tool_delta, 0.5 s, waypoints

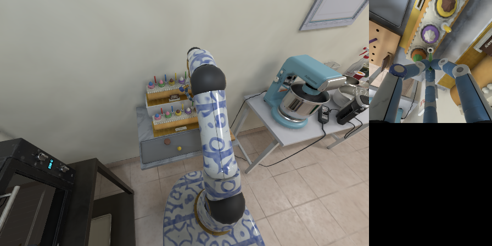R 50 551 630, 1 100 -1, -25 1 97, 4, tips 0 -9 146, 8 4 146, -10 5 146. Base. Head -14 51. Camera 723, 0 78 63, 100 0 0

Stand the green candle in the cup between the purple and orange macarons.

R500499509500500501496t500504498i494497497m508496496 E501500
